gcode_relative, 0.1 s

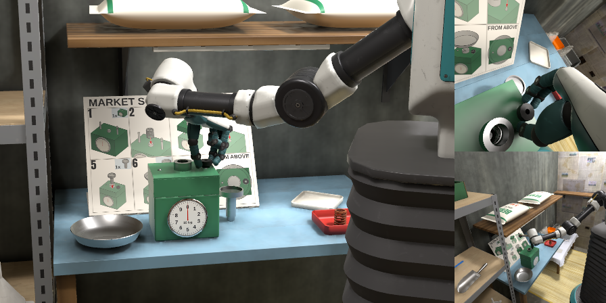R 519 -423 167, -1 0 -100, -54 -84 1, 28, tips 15 25 125, 24 68 125, 6 67 126, -10 42 57, -22 41 51. Base. Camera 62 1148 620, 24 -94 -26, -97 -25 1

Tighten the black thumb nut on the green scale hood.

G91 G1 X-0.3 Y0.3 Z0.4 A0.4 B-0.1 C8.7 S34.2
M100 (little) 0.9 -1.3 3.2
